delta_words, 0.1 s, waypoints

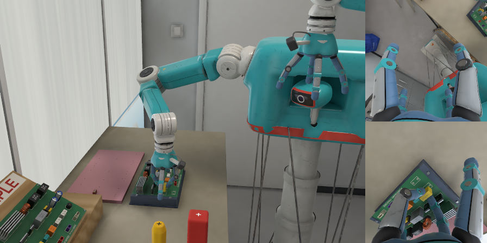R -51 599 995, 0 100 0, -100 0 10, 9, tips 0 -11 123, 88 0 115, 0 11 123, -87 0 116. L 308 209 794, 0 100 0, -97 0 24, 126, tips 0 73 123, 73 0 123, 0 -73 123, -73 0 123. Base. Camera 1512, 1 35 94, 100 -2 0

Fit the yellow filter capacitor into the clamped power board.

R left 1 down 4 near 2 cw 1 close 9t500502499i501500499m500496498r496500496 L right 0 B500500500
